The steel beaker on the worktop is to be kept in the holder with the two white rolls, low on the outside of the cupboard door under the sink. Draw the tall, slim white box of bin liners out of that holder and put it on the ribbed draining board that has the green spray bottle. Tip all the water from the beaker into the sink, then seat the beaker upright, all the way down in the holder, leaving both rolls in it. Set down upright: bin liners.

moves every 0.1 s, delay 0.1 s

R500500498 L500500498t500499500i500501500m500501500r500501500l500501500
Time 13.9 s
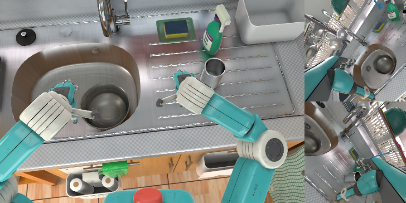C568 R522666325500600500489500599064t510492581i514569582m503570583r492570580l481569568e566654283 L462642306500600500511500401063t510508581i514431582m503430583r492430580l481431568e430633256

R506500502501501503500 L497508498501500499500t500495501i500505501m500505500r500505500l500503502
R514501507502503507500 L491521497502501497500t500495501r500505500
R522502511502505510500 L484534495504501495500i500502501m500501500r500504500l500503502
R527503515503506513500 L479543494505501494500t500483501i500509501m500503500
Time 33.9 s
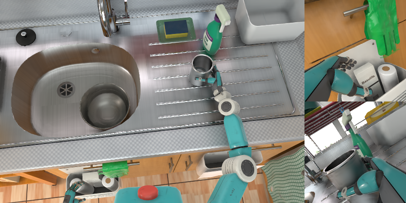C568 R549719368414507551551500586064t510498583i513576578m503575579r491574578l482570567e573721281 L434799273555575536510537408056t510502582i514436583m503436583r492435580l481436570e416732227

Rt501535495m500489502r501493502
Rl499500500
Rt499535495
hold
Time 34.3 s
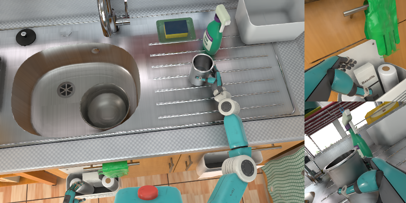C568 R549719368414507551551500586064t512501583i513575578m503574580r492574578l482570567e573721281 L434799273555575536510537408056t510502582i514436583m503436583r492435580l481436570e416732227

R500499498
R500497498
R500496498
R500494498
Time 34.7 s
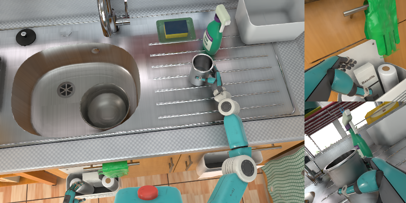C568 R549719368414507551551500586064t511500583i513575578m502575580r491574578l481570567e573721281 L434799273555575536510537408056t510502582i514436583m503436583r492435580l481436570e416732227

R500494498t499535494m501489501l501500500
hold
R500497497
hold
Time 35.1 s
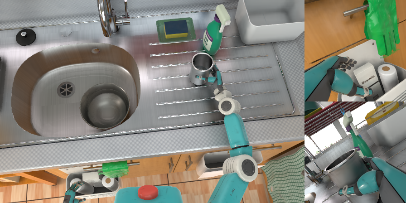C568 R549717368414507551551500586064t509500583i513575578m502575579r491575578l482571566e573720281 L434799273555575536510537408056t510502582i514436583m503436583r492435580l481436570e416732227

hold
Rt502535495i500485504l500498501
R500499498
R497498497
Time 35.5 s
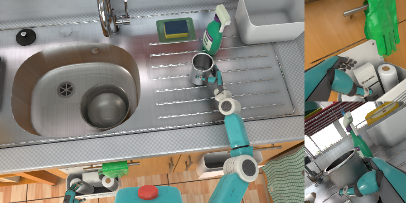C568 R549717368414507551551500586064t508500583i513575578m503575579r491575578l482571566e573720281 L434799273555575536510537408056t510502582i514436583m503436583r492435580l481436570e416732227

R492496494500498499500t503535495l499498501
R486494491500495500500e503492500
R479494488500493500500e503493500
R475495486500492500500
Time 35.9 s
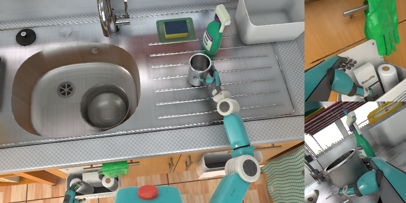C568 R546716367413507548548500588064t510500583i513575578m503575579r491575578l482570567e574718281 L434799273555575536510537408056t510502582i514436583m503436583r492435580l481436570e416732227

R471497485500491500500
R469498484500490500500
R469498484500490500500
R469498484500490500500
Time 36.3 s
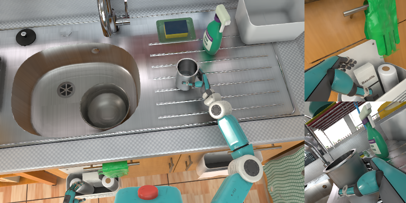C568 R536715362408507538538500592064t510500583i513575578m503575579r491575578l481570567e576717280 L434799273555575536510537408056t510502582i514436583m503436583r492435580l481436570e416732227

R469499484500490500500
R470499484500490500500
R471501485500490500500
R476503487500492500500i500486503r500493502l500498501
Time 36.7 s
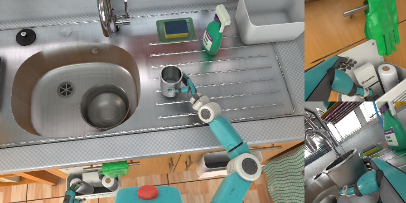C568 R521715355403508522522500597064t510500583i513575578m503575579r491575578l481570567e574716281 L434799273555575536510537408056t510502582i514436583m503436583r492435580l481436570e416732227

R482505490500494500500
R488506492500496500500
R494506495
R498504497
